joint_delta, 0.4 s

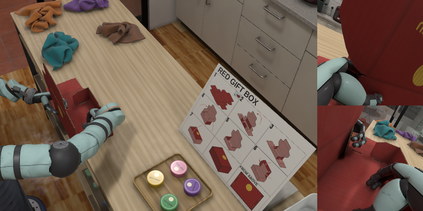R joints 85 46 -93 74 -52 57 113, 506 -68 866, -33 13 -94, 23 97 5, 48, tips 15 9 104, 18 69 106, 5 69 104. L joints 16 41 -40 122 10 -26 120, 427 40 898, 16 -95 -25, -99 -16 -2, 13, tips 13 -27 104, 18 -49 103, 3 -56 104. Torso joints 235. Base. Camera 306 -921 1897, 34 59 -74, 87 -50 0

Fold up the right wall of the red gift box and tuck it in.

R489495500494501497494499t498502500m499500501 L465474539501465476497499t500499499i500498501m500497500 B500500500
